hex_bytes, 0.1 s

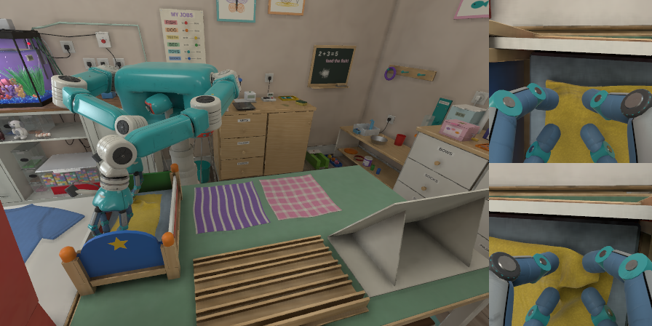R -368 448 575, -18 95 -25, 48 31 82, 30, tips 0 -22 123, 22 0 123, 0 22 123, -22 0 123. L -329 444 405, -18 95 -27, -86 -2 52, 29, tips 0 22 123, 22 0 123, 0 -21 123, -21 0 123. Base. Camera 546, 1 50 87, 100 -3 0

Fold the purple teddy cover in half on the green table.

8077EA7BB800800800C3680080080080080080080080080080080080080D8007B8800800800C47800800800800800800800800800800800800800800800
